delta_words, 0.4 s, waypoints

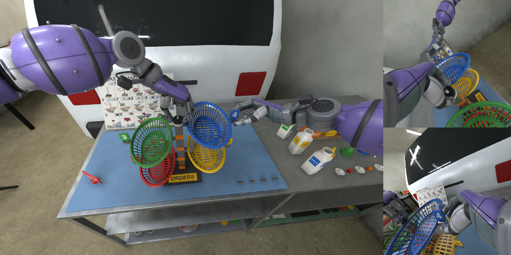R 152 320 381, -86 50 -8, -10 -1 99, 24, tips 15 27 125, 24 66 125, 6 66 125, -10 40 66. L -44 296 355, -1 100 1, -99 -1 -11, 24, tips 16 -26 124, 25 -65 126, 7 -65 126, -11 -43 56. Base. Head -6 44. Camera 1387, 0 69 72, 100 0 0

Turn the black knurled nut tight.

R right 0 close 1t500500500m500499500r500500500 L left 1 away 1 cw 47 close 15t498483496i498509497m500510496r500500500 B500500500 E499500
